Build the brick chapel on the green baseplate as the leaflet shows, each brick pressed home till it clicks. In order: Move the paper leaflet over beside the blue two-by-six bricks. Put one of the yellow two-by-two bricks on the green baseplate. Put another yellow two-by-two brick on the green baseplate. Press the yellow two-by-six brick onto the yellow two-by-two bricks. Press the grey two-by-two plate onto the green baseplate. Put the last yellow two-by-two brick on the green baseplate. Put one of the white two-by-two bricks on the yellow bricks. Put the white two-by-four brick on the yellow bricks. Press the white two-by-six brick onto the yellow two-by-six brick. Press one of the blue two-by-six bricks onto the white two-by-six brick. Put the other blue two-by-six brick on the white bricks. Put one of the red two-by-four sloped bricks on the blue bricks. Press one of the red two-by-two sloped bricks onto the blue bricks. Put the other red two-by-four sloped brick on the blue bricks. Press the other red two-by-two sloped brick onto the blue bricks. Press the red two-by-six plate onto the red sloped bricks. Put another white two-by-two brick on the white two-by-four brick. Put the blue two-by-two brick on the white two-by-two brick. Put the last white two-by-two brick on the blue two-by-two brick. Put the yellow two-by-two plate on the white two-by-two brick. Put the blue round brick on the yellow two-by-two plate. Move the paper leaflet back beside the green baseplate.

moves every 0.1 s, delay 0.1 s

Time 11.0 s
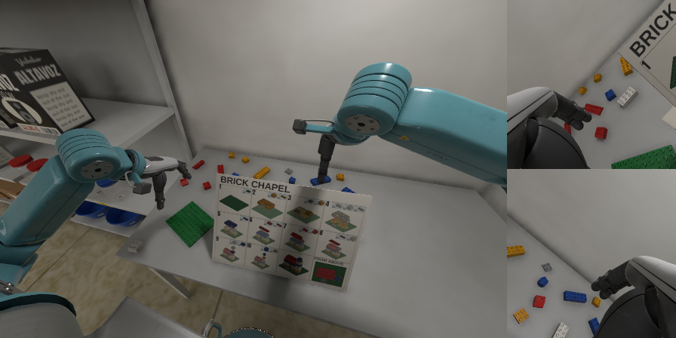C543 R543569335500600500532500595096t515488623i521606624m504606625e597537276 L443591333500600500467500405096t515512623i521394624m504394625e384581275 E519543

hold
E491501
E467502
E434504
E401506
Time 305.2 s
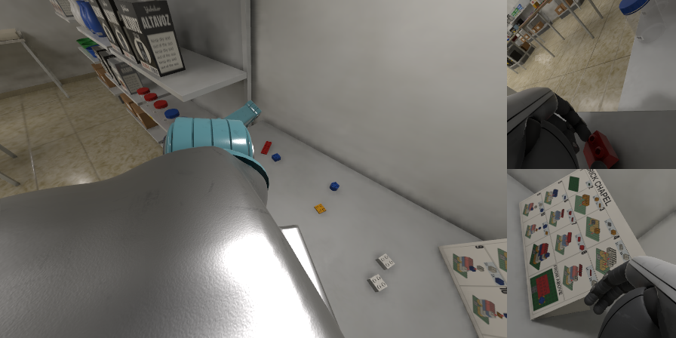C549 R612585182500600500587500549050t515514624i521580625m504579625e549540110 L470641421500600500600500503015t517475607i517433608m506457569e470578354 E578549

L499461499500501500500
L499456498499502500500m500500497
L499457496499503500500
L497460496500503500500m500500497e480479504
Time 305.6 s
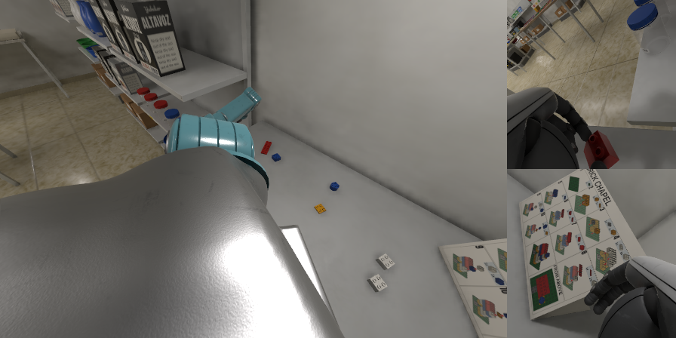C549 R612585182500600500587500549050t515514624i521580625m504579625e549540110 L469625421500600500600500501015t517475607i518433608m506457566e463575355 E578549

L496463494500505500500e471466505
L496464490499508500500e468460503
L496468486499511500500t501493497m500498499e469467497
L495474483499514500500e470479490
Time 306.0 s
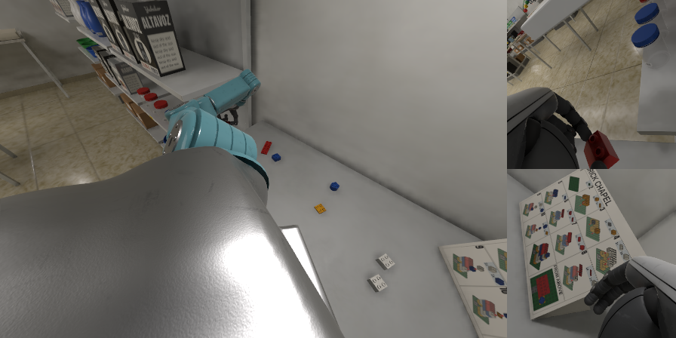C549 R612586182500600500587500549050t515514624i521580625m504579625e549540110 L468609418500600501600500493015t517475607i518433608m506457563e452563356 E578549

L493483480499516500500e470489484
L492491479499517500500
L492496479500518500500
L492499479500518500500
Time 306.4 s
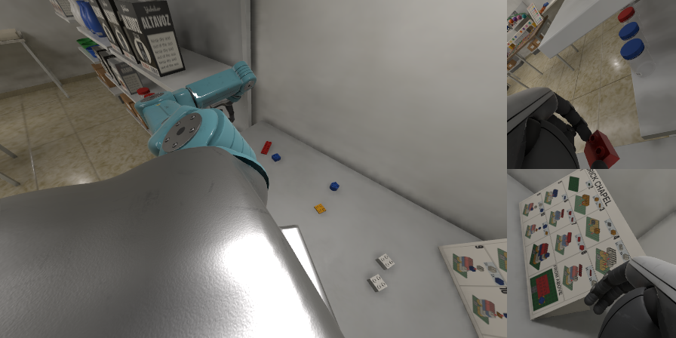C549 R612585182500600500587500549050t515514624i521580625m504579625e549540110 L466601410500600500596500470016t518475607i518433608m506455563e440557349 E578549

L492500479499518500500
L492500479499517500500e477507472
L492499479499517500500e481512471
L493499479500518500500e483516468
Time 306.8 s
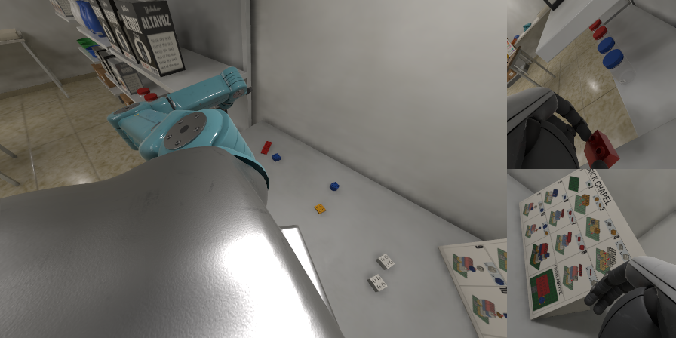C549 R612586182500600500587500549050t515514624i521580625m504579625e549540110 L462600400500600500584500446016t518475607i518433608m506455563e429559338 E578549

L493500479500518499500e485514467
L493500478499518499500e486514465
L492499479499517500500e488515464
L492500479500517500500e491515463
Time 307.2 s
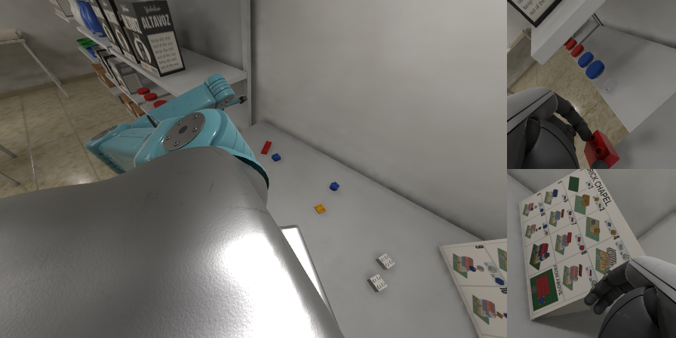C549 R612585182500600500587500549050t515514624i521580625m504579625e549540110 L459600391500600500567500426016t518475607i518433608m506455563e422565324 E578549

L493502479500518500500e493515461
L493506478500518500500e496516458
L493514479500517499500e501520455
L494527481499516499500e505520456
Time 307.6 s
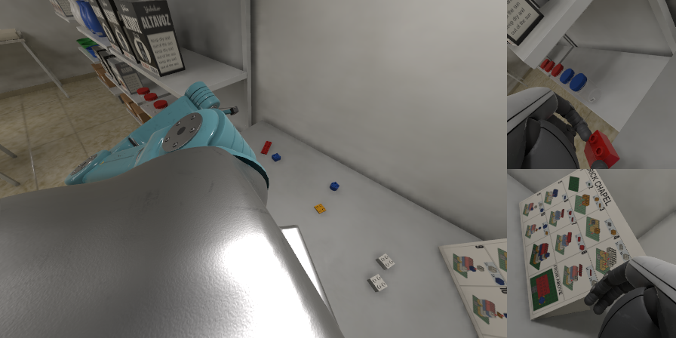C549 R612585182500600500587500549050t515514624i521580625m504579625e549540110 L456600382499600500546501411016t518475607i518433608m506455563e419571308 E578549

L495536485499513500500
L497536491500507500500
L499529496500503500500
L500520499
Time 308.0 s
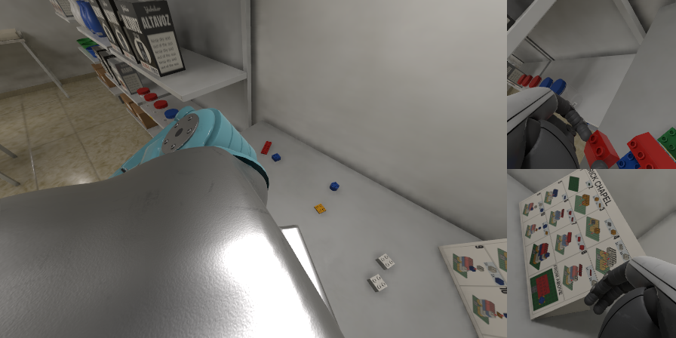C549 R612585182500600500587500549050t515514624i521580625m504579625e549540110 L454613376500600500529500404016t518475607i518433608m506455563e422578292 E578549

L499512499
L500505500
L500502500
hold
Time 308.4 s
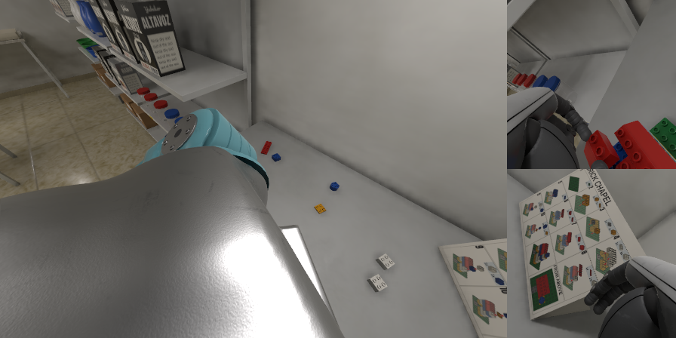C549 R612585182500600500587500549050t515514624i521580625m504579625e549540110 L454619376500600500528500404016t518475607i518433608m506455563e423580289 E578549

hold
L498501502499501498500
L497503503498502496500
L498507503
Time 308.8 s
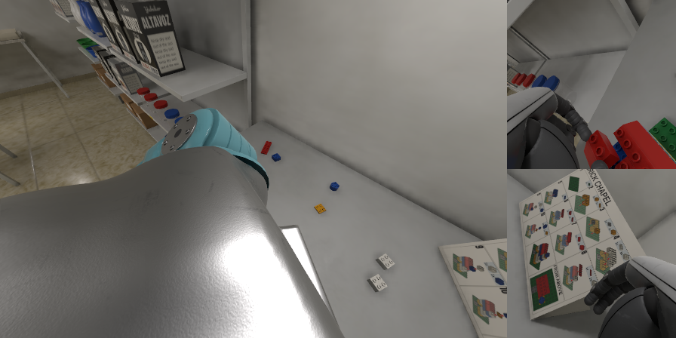C549 R612585182500600500587500549050t515514624i521580625m504579625e549540110 L453620376502600499527498404016t518475607i518433608m506455563e423580290 E578549

L499510501
L500510499
L500508499
L500506500
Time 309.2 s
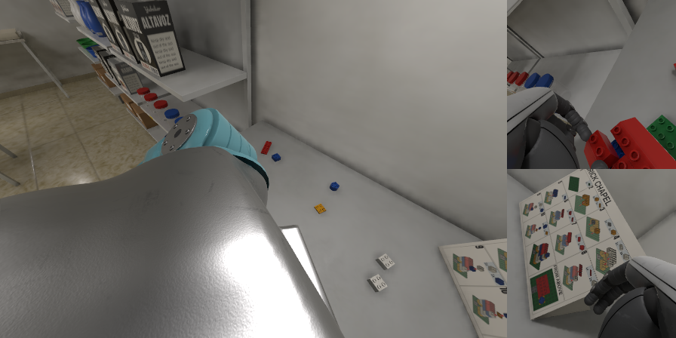C549 R612585182500600500587500549050t515514624i521580625m504579625e549540110 L453623376503600498526497404016t518475607i518433608m506455563e423581289 E578549

L500504500
hold
hold
hold
